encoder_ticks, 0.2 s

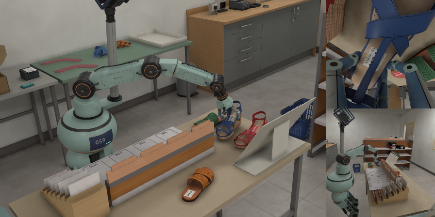R joints -45 65 43 14 51 -152, 472 595 75, 1 39 -92, -99 -15 -8, 42, tips 0 -55 146, 11 13 142, -7 13 143. Torso joints 288. Base. Camera 1747 -891 1049, -71 56 -42, 64 76 -6
1531,2787,2541,2206,2624,315,42,0,-55,146,11,13,142,-7,13,143,288,0,0,2048

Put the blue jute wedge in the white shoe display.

1531,2674,2733,2151,2521,423,27,0,-30,143,6,-3,137,-2,-8,135,288,0,0,2048
